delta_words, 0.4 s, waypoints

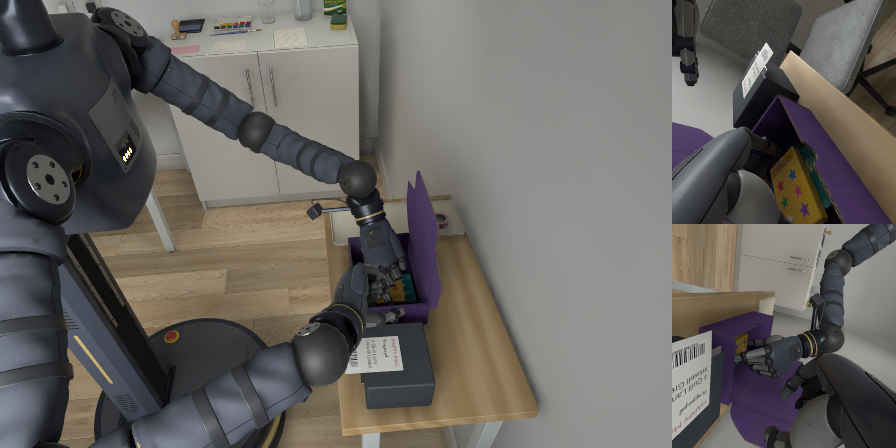R 63 594 452, 79 50 36, -41 0 91, 20, tips 15 22 124, 15 71 125, 6 44 75, -10 40 66, -21 39 59. L 74 724 592, 31 95 1, -8 2 100, 66, tips 13 8 124, 15 -102 125, 6 -44 65, -10 -42 58, -22 -41 52. Base. Camera 755, -3 68 73, 100 4 0

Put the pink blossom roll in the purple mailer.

R right 0 open 1t500500500i500500500m500500500r500500500l500500500 L left 12 up 64 away 29 tipaway 0 open 1t502501500i500500500m500501507r500501506l501501506 B500500500
